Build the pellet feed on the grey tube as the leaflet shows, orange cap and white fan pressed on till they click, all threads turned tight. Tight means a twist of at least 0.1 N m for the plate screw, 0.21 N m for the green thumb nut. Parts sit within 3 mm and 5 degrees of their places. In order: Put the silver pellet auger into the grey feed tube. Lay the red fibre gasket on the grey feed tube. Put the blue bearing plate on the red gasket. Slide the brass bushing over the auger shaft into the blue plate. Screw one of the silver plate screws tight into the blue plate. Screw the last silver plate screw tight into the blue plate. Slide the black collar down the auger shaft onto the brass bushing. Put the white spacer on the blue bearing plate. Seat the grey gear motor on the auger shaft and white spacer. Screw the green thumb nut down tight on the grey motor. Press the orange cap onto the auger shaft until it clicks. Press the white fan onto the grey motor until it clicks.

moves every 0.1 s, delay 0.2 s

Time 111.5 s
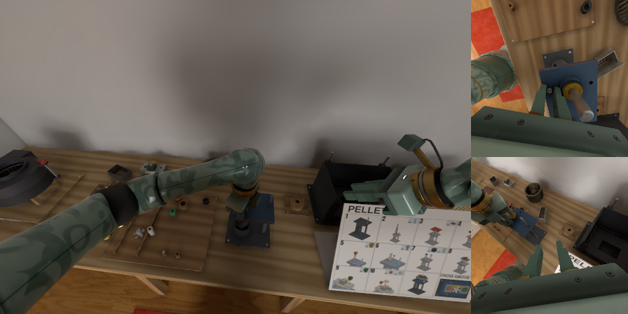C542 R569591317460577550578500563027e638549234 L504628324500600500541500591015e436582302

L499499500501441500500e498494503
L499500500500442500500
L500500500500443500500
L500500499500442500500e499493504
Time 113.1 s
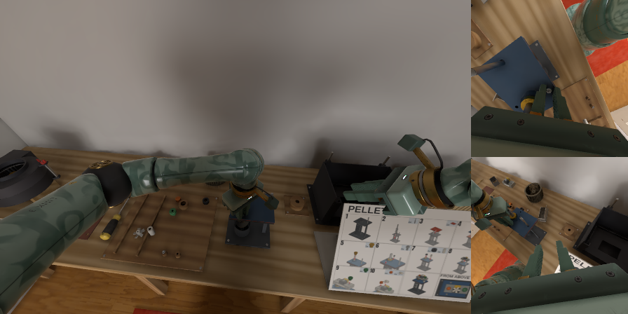C542 R569591317460577550578500563027e638549234 L504629324500600500423500436015e434572307

hold
hold
L499500499500513500497
L499500499500536500497e500508496
L499500499500552500497
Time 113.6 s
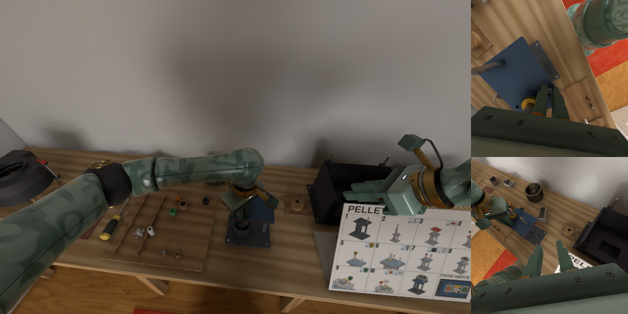C542 R569591317460577550578500563027e638549234 L504629324500600500422500438010e434572307

L499500499499558500500
L499500499499559500500
L499500499499559500500e501509496
L499500499499559500500
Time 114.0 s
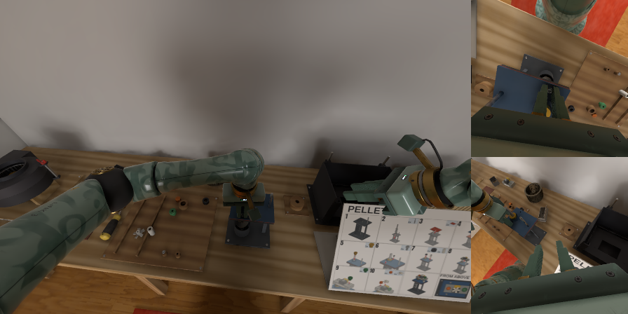C542 R569591317460577550578500563027e638549234 L504629324500600500400500507010e434575306

L499500499500558500500
L499500499500558500500
L498500500499558500500e502509495
L498500500499559500500
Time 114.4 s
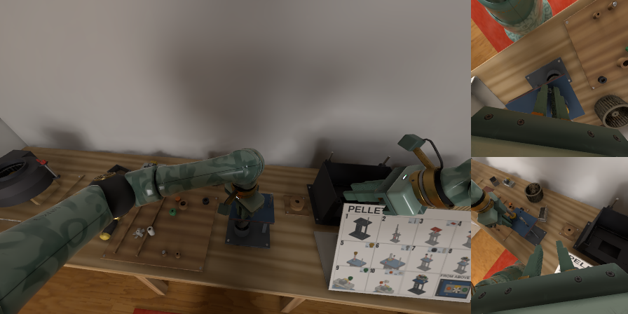C542 R569591317460577550578500563027e638549234 L505629324500600500441500581010e435578304

L498500500500558500500
L498500500500558500500
L498500500500558500500e503507496
L498500500500559500500
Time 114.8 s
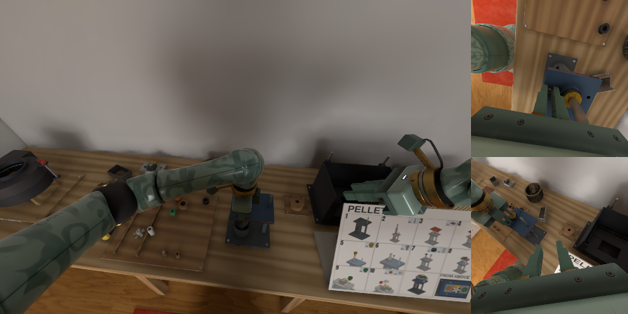C542 R569591317460577550578500563027e637549234 L504629324500600500522500597010e436581303

L498500500500558500500
L499500501500558500500e503507495
L499500501500558500500
L499500501501558500500
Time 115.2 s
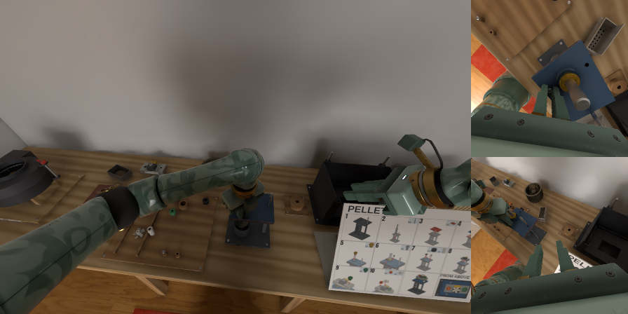C542 R569591317460577550578500563027e637549234 L504629324500600500589500546010e436584301

L499500501501558500500e502508495
L499500501500558500500
L499500501500558500500
L499500501500558500500e503507494
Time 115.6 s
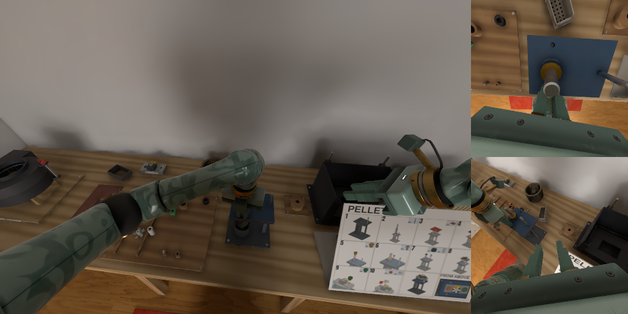C542 R569591317460577550578500563027e638549234 L504629324500600500593500463010e438587299

L499500501500558500500
L499500501500558500500
L499500501500558500500e503507494
L499500501500545500500
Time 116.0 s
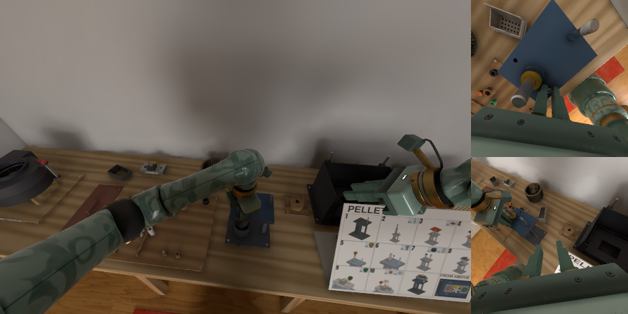C542 R569591317460577550578500563027e638549234 L504629324500600500532500405010e439590297

L499500500500523500500
hold
hold
hold
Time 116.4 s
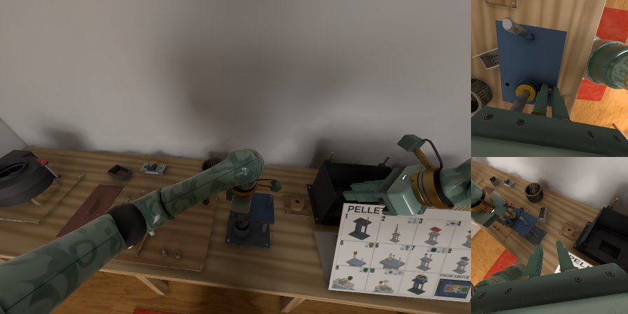C542 R569591317460577550578500563027e638549234 L504629324500600500480500402010e440592295

L499500500500499500510
L499500500500499500505
hold
L500499500500500500500
L501499500500487500500
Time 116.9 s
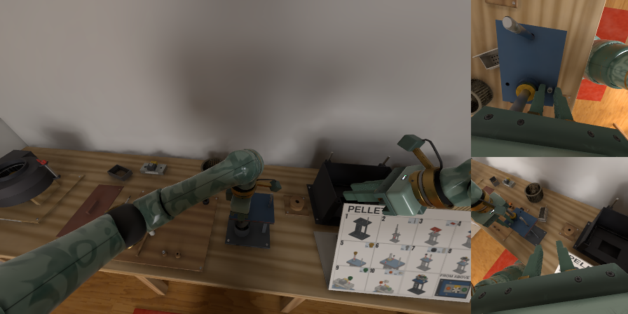C542 R569591317460577550578500563027e638549234 L504629324500600500481500402015e440592295

L501499500500464500500
L500499500500448500500e497495504
L499499499500443500500
L499499499501442500500
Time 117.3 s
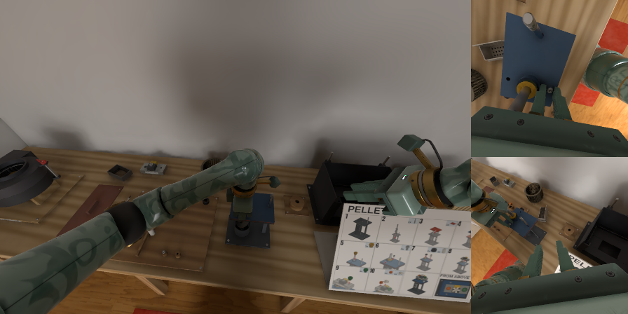C542 R569591317460577550578500563027e638549234 L504629324500600500505500400015e440590296

L500499500501442500500e497494505
L500499500500442500500
L500500499500442500500e499495504
L500500500500442500500
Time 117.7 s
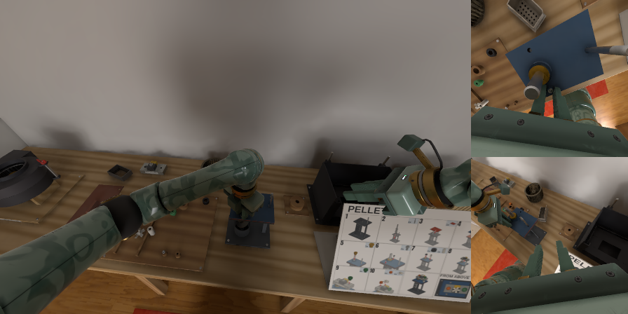C542 R569591317460577550578500563027e638549234 L504629324500600501578501438015e438588298

L500499499500442500500
L499499499500442500500e498493504
L499500500500442501500
L500500500500441500500
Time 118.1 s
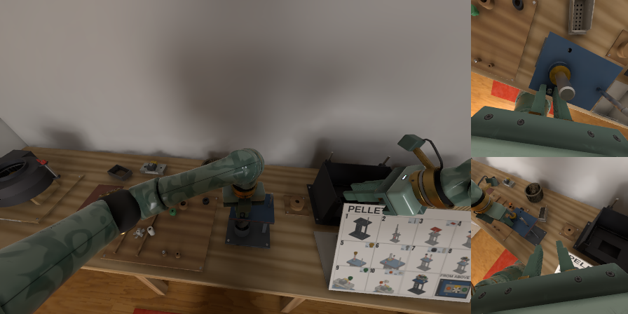C542 R569591317460577550578500563027e638549234 L504629324500600500598500519015e437585300

L500500500501441500500e498494504
L500499499501442500500
L500500499500443500500
L500499500500442500500e499494504
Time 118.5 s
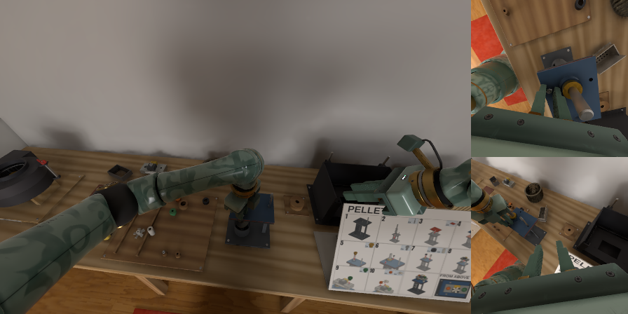C542 R569591317460577550578500563027e638549234 L504629324500600500549500587015e436582302

L500499500500442500500
L500500499500441500500
L499500499500442500500e498493503
L499500500500442500500
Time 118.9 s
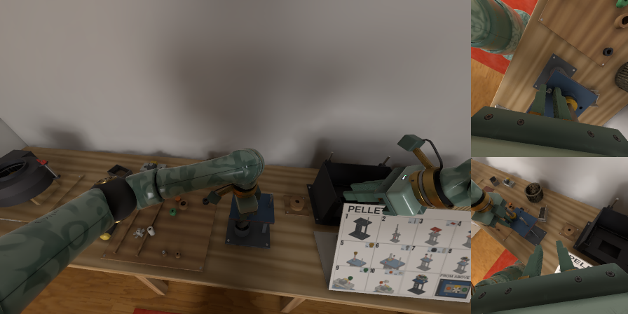C542 R569591317460577550578500563027e638549234 L504629324500600500467500594015e435579304

L500499500500442500500
L500500500500442500500e499495503
L500502499501442500500
L500503499501441500500
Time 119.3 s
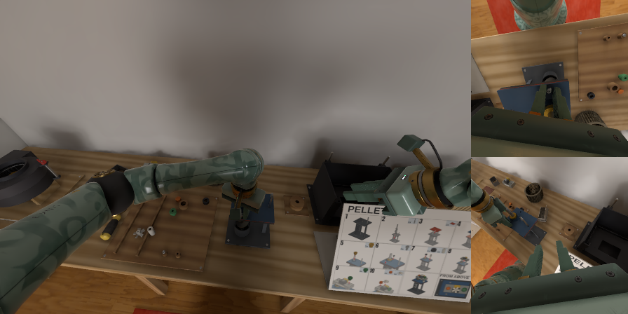C542 R569591317460577550578500563027e638549234 L504629324500600500407500536015e435576306

L499504500500442500500
L499505501500455501500e500499501
L498505502500477501500
L498505501
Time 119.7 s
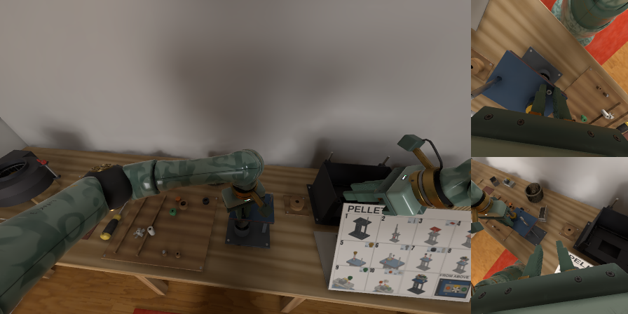C542 R569591317460577550578500563027e638549234 L505629324501600500412501453015e434573307

hold
hold
L498505501500500501485
hold
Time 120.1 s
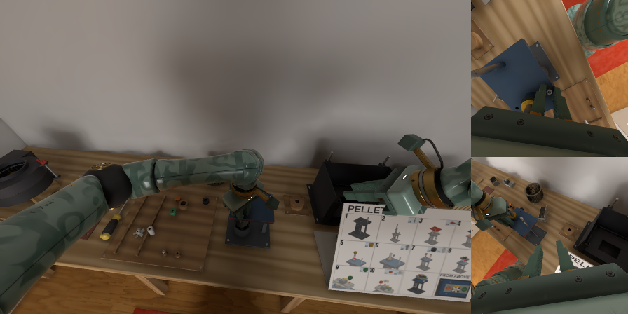C542 R569591317460577550578500563027e638549234 L505629324501600500423501436015e434573307

hold
hold
L498505501499513500500
L498505501499536500500
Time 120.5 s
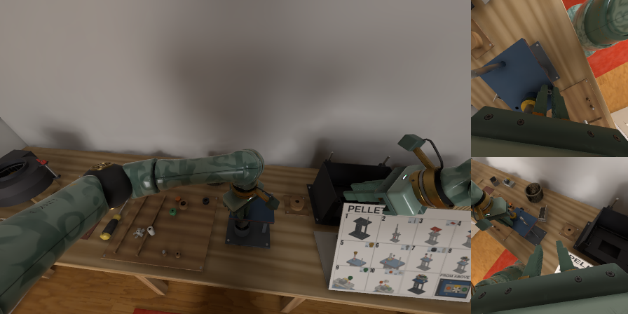C542 R569591317460577550578500563027e638549234 L505629324500600500423501436010e434573307

L498505501500553501500
L498505501500559501500
L498505501500560500500e502511494
L499505502499560500500e502512494
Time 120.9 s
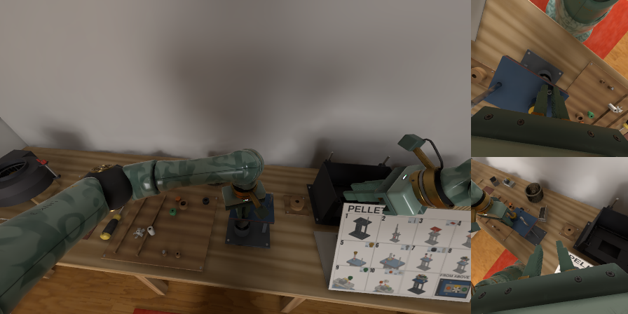C542 R569591317460577550578500563027e638549234 L505629324500600500401500485010e434574307

L499505501499560501500e503510495
L499505501500559500500e502510495
L500505501500559500500e502510495
L500505501500560500500e502509495
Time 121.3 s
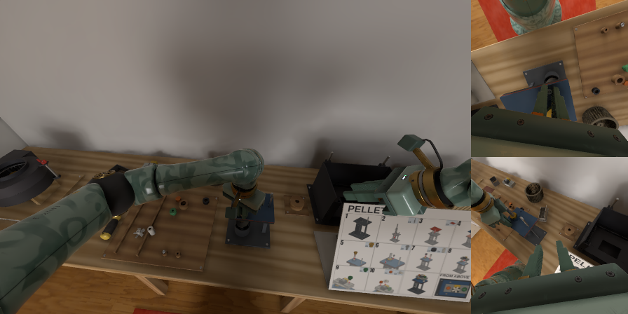C542 R569591317460577550578500563027e638549234 L504629324500600500424500565010e435577305

L500505501499559500500e502509495
L500505500499560500500e502509494
L500505500499560500500e503510495
L500505500499559500500e503510495
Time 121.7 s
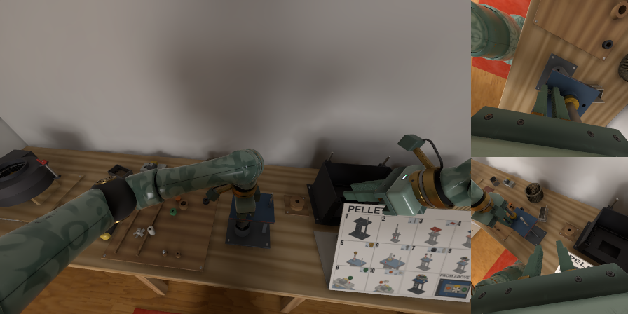C542 R569591317460577550578500563027e638549234 L504629324500600500500500600010e436580304

L500505499499559500500e503509495
L500504499500560500500e503508494
L500504499500561500500e503509494
L500504499499560501500e503509495
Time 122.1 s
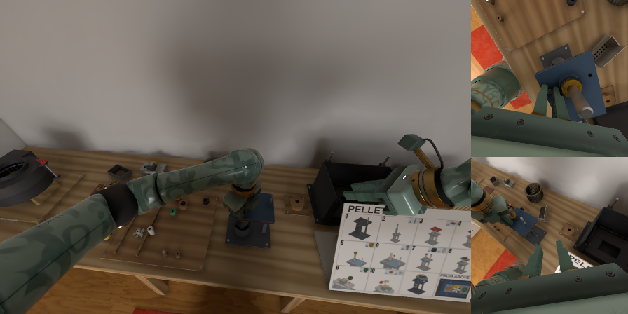C542 R569591317460577550578500563027e638549234 L504629325500600500575500566010e436583302

L500504499499560501500e503508495
L499504499500560501500e503508494
L499504498500560501500
L498504498500561501500
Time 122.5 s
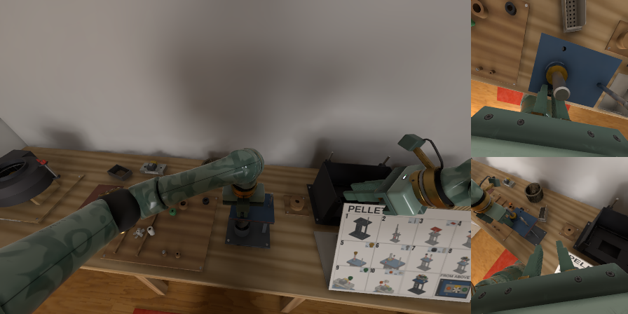C542 R569591317460577550578500563027e638549234 L504629325500600500599500486010e437585300

L498504498499560500500
L498504499499560501500e503509494
L498504499500560501500e504509493
L498504500500560500500e502508493
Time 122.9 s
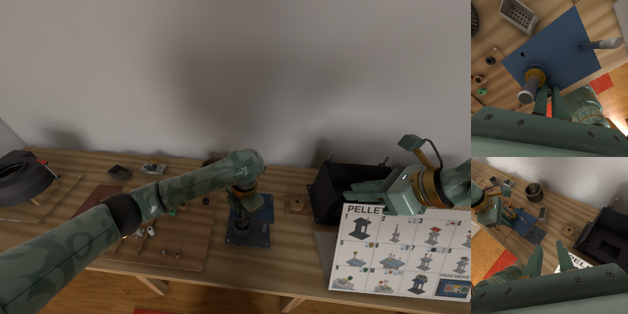C542 R569591317460577550578500563027e638549234 L505629324501600500554500416010e438587299

L498504500500547500500e502506495
L498504500500525501500e501505497
hold
hold
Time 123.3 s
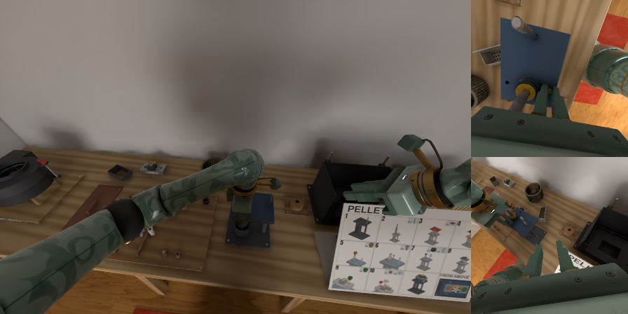C542 R569591317460577550578500563027e638549234 L505629324501600500484500401010e439590297

L498504501500501500500
hold
hold
L498504501500501501510
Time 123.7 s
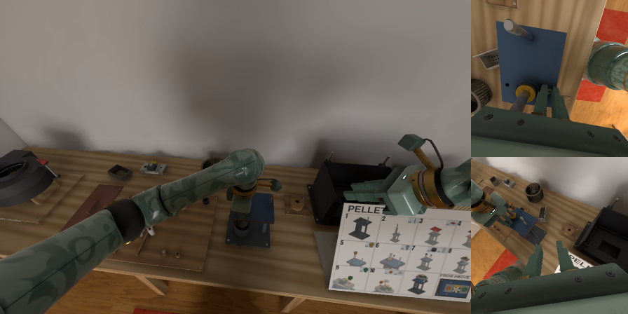C542 R569591317460577550578500563027e638549234 L505629324500600500482500402009e439590297

L498504501500501501505
hold
hold
hold
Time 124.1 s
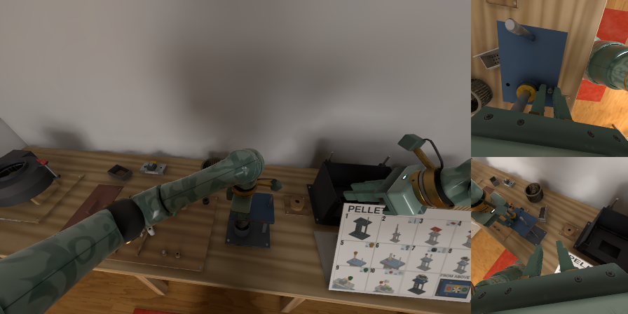C542 R569591317460577550578500563027e638549234 L504629324500600500482500402015e439590297

hold
L498497499
L498489499500500500500
L499481499500497500500
L498479498500492500500
L493485493500480500500
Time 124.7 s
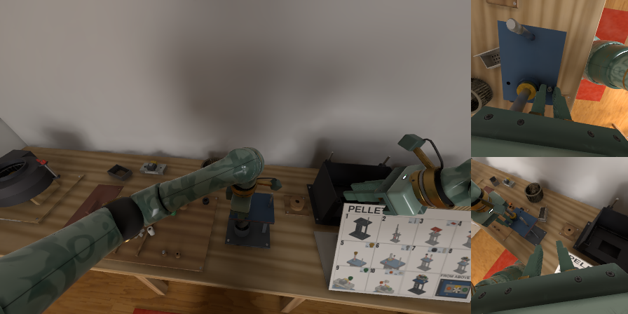C542 R569591317460577550578500563027e638549233 L504627324500600500482500402014e438588298

L486493488500467500500
L478502484500457500500e474495500
L473507481500452500500e469498496
L469512480499450500500e466500493
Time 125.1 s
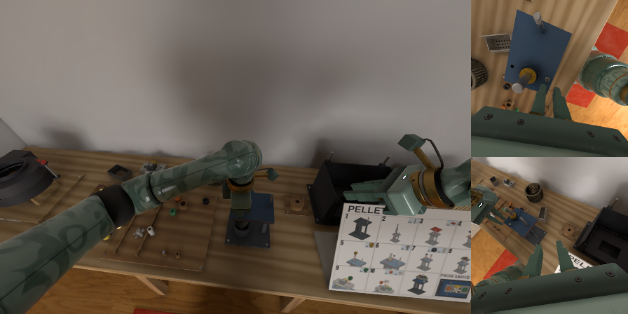C542 R569591317460577550578500563027e637549234 L501621321500600501511501401014e433582302

L467514482499449500500e464500490
L466516484499449501500e464501487
L465516486500449501500e465502484
L464517488500450500500
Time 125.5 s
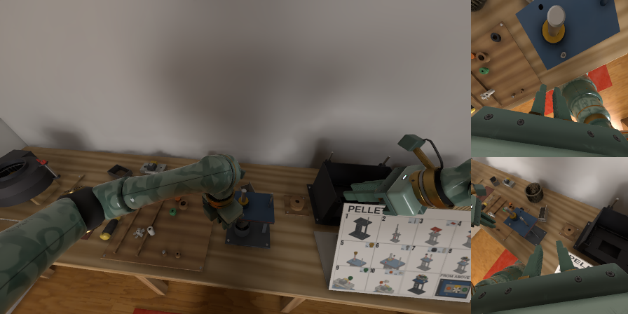C542 R569591317460577550578500563027e638549234 L489625313500600500574500433014e419582298

L463517490500450500500
L463518492499450501500
L463519495499450501500
L463519497500449500500e470500474
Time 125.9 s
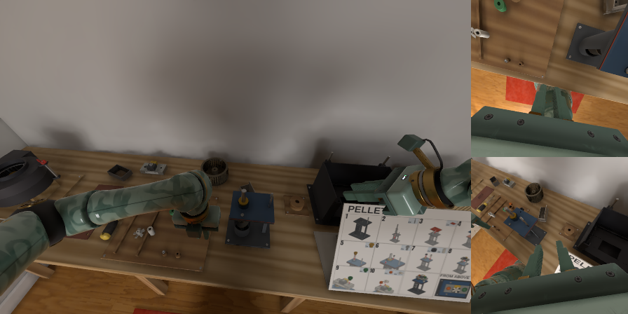C542 R569591317460577550578500563027e638549234 L473633308500600501600500502014e403583290

L462518499500449500500e472499473
L462519501500450501500
L463520504500450501500
L464522506500450501500
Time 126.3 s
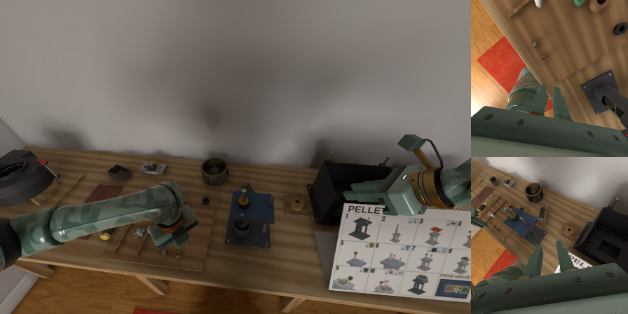C542 R569591317460577550578500563027e638549234 L457641307500600500571500570014e390582280

L466523508500450501500
L471525508500455500500
L478524507500462500500
L487520504500473501500
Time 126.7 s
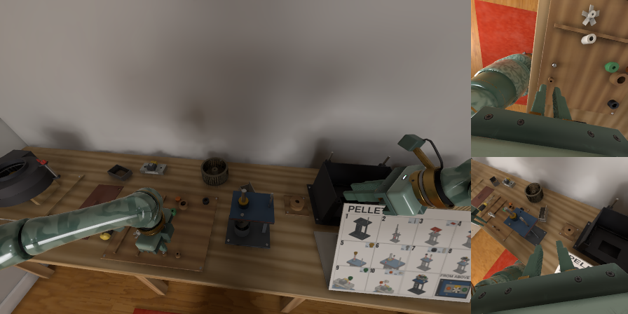C542 R569591317460577550578500563027e638549234 L442650309500600499505501600014e382580271

L495515502500483501500
L499508501501492500500
hold
hold
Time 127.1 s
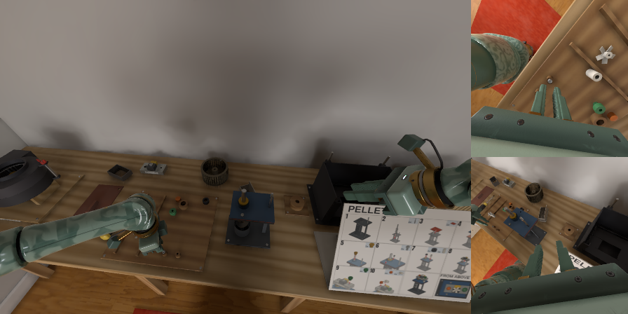C542 R569591317460577550578500563027e638549234 L435659311500600499462501593014e382582268

hold
hold
L500504500
L500509500
L500516500
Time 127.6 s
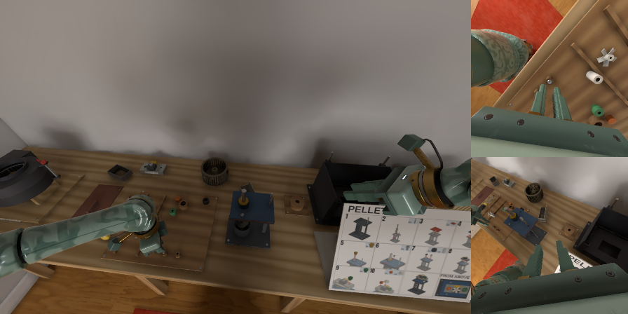C542 R569591317460577550578500563027e638549234 L435660311500600500461500592014e382582268

L500520500
L500517500
L500512500
L499509500
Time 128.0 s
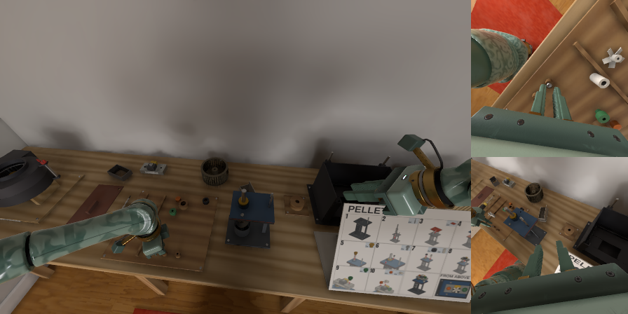C542 R569591317460577550578500563027e638549234 L435666311500600500461500592014e384585268

L500507500
hold
hold
hold
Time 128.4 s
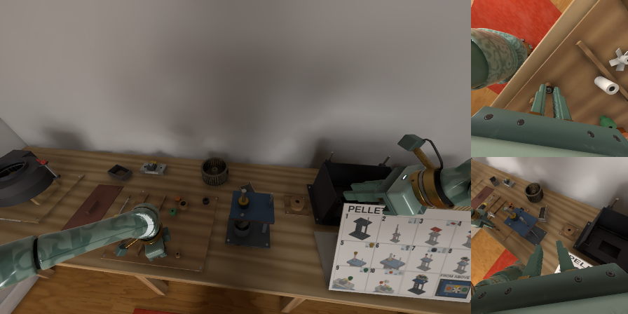C542 R569591317460577550578500563027e638549234 L435671312500600500461500592014e385587267

L500501500500499500493
hold
hold
L500501500
hold
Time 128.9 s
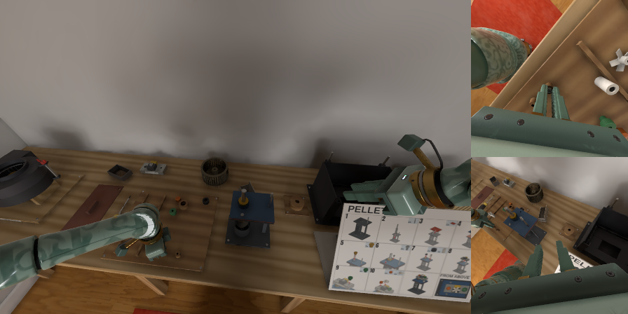C542 R569591317460577550578500563027e638549234 L435671312500600500460500592010e385587267

L500501500500501500497
L500501500500501500497
L500501500500500500497
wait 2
L500495500
L501486501500499500500
L505472505500493500500
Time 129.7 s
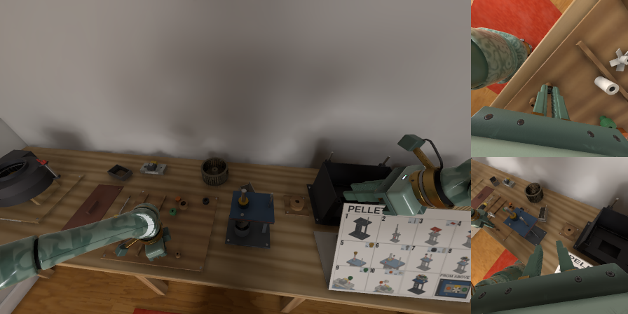C542 R569591317460577550578500563027e638549234 L435671312500600500460500592010e385587267

L510462511500486500500
L518461518500480500500
L526464525500475500500
L532468529500473500500
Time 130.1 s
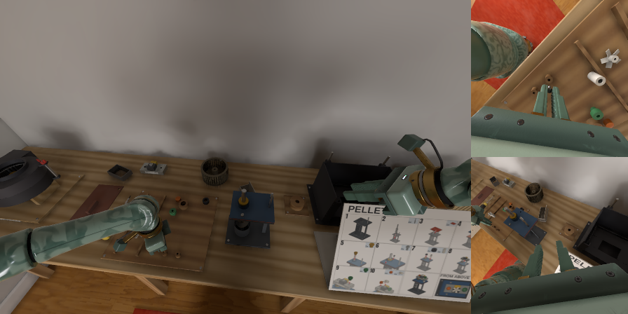C542 R569591317460577550578500563027e638549234 L437660314500600500451500587010e384584270

L535472530500472501500
L538474530500471501500
L539475528500470500500
L541474526500469500500
